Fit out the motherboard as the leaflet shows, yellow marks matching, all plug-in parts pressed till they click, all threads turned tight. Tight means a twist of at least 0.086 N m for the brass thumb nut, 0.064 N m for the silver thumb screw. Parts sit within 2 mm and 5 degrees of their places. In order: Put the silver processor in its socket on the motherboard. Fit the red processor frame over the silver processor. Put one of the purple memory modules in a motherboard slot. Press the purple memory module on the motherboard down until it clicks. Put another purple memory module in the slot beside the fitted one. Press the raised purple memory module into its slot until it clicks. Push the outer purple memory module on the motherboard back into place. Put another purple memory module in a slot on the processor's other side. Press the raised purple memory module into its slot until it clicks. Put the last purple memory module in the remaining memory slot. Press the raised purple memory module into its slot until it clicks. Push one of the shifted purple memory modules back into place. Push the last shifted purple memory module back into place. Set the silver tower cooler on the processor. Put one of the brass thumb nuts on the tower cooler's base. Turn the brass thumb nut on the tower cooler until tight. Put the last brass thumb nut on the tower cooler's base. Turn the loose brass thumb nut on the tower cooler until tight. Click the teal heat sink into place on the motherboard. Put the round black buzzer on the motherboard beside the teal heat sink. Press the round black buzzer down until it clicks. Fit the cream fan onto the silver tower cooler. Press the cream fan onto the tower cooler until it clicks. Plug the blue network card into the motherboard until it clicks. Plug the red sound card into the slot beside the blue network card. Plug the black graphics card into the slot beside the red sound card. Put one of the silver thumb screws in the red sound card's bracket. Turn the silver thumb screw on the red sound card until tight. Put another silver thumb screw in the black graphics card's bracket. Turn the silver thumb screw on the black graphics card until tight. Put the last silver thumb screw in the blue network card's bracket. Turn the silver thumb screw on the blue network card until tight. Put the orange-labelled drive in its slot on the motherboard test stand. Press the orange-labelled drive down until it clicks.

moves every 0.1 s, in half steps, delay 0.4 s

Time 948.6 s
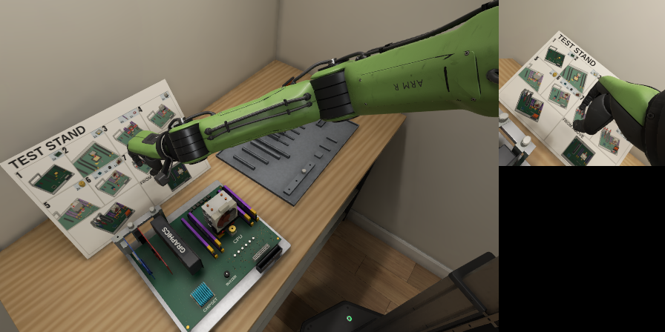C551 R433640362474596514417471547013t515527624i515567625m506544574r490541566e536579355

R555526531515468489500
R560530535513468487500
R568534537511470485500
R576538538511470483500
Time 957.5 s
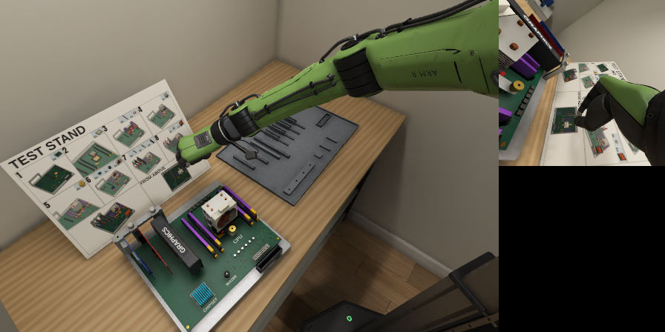C551 R452654376457586527416474452002t515534624i516558625m507544567r490542559e548572365

R430472449486530503500
R434472447484532501500
R442474447482532499500
R450476450480530497500
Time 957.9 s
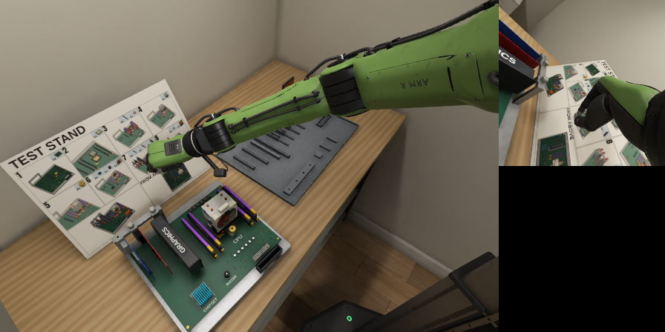C551 R436649366457586528411465469002t515534624i516558625m507544567r490542559e541578358

R460478450480530495500
R468482450480530493500
R476484453480530491500
R482486453481530489500
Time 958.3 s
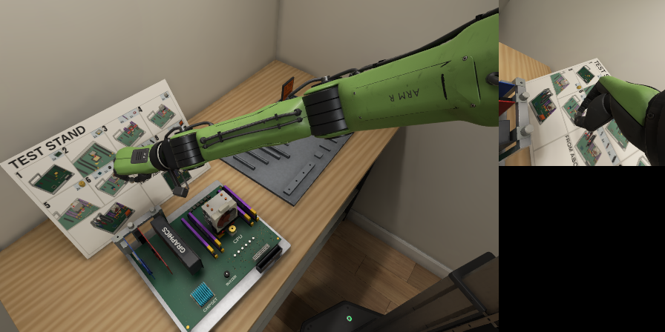C551 R423644355464589527407463495002t515534624i516558625m507544567r490542559e533583349

R488488451481530487500
R494490452481528487500
R500492452481528487500
R504494452481528485500
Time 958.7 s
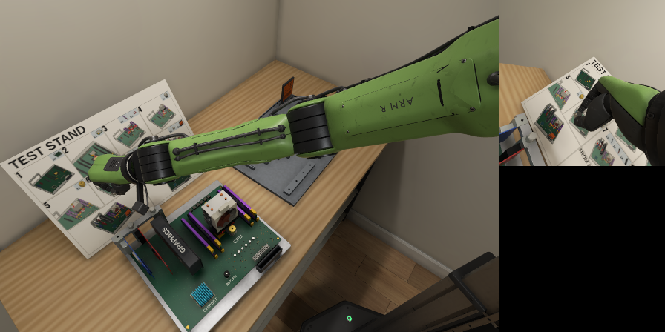C551 R417640345474595520407470521002t515534624i516558625m507544567r490542559e525586339

R508496450483528483500
R512498453485526481500
R507500470491516488500
R502500490
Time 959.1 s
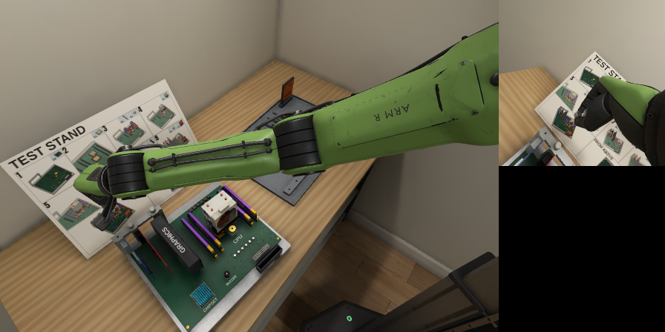C551 R417638334487599510412484544002t515534624i516558625m507544567r490542559e519587331

hold
hold
hold
R500510498e500510500
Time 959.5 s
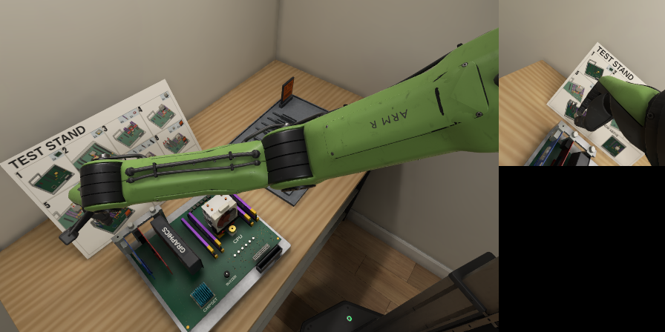C551 R419638326498600502418497557002t515534624i516558625m507544567r490542559e514587324

R500526498e500528500
R500542500e500542500
R500550500e500546498
R500552500e500544498
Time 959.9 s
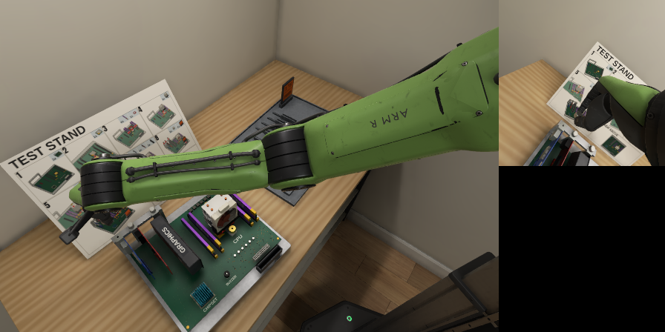C551 R419638326498600502418497557002t515534624i516558625m507544567r490542559e514586323

R500544498e500542500
R500530498e500538502
hold
hold
